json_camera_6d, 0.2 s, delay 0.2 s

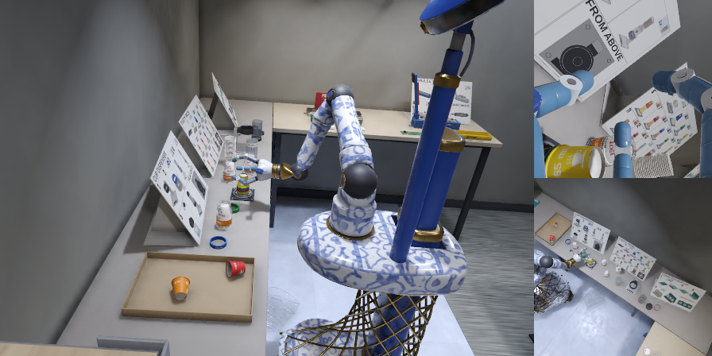R -122 -38 1606, -98 -6 20, 15 -89 42, 60, tips 0 -38 147, 33 19 146, -33 19 146. Base. Camera 877, 7 -88 -46
{"arm": {"position": [-0.122, -0.038, 1.606], "rotation": [-0.155, -0.445, -0.882, 0.147, -0.893, 0.425], "gripper": 0.060, "thumb": [0.000, -0.038, 0.147], "index": [0.033, 0.019, 0.146], "middle": [-0.033, 0.019, 0.146]}, "base": [0.000, 0.000, 0.000]}

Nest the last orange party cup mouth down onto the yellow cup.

{"arm": {"position": [-0.165, 0.000, 1.510], "rotation": [-0.149, -0.202, -0.968, -0.243, -0.942, 0.234], "gripper": 0.060, "thumb": [0.000, -0.038, 0.147], "index": [0.033, 0.019, 0.146], "middle": [-0.033, 0.019, 0.146]}, "base": [0.000, 0.000, 0.000]}
